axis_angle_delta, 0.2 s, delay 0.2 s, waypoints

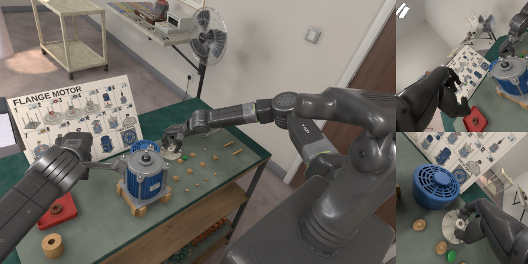R 606 -209 899, 0 0 -100, 97 26 0, 28, tips 15 25 124, 24 69 125, 6 68 126, -10 40 66, -21 39 60. L 480 181 1146, 30 -17 -94, -81 47 -34, 21, tips 17 -22 107, 17 -72 107, 6 -44 74, -10 -40 66, -21 -39 59. Base. Camera -4 337 1664, 52 -59 -62, -64 -75 17

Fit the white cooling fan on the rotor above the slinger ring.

right position: 0.0 0.0 -0.4; gripper: 2.2; thumb: 0.0 0.1 0.0; index: 0.0 -0.7 0.0; middle: 0.0 -0.3 0.0; ring: 0.0 0.0 0.0; little: 0.0 0.0 0.0
left position: 0.1 0.1 -0.1; rotation: -0.56 0.81 0.17 0.4; gripper: 2.2; thumb: 0.0 0.0 0.0; index: 0.0 0.0 0.1; middle: 0.0 0.0 0.0; ring: 0.0 0.0 0.0; little: 0.0 0.0 0.0
base: 0.0 0.0 0.0
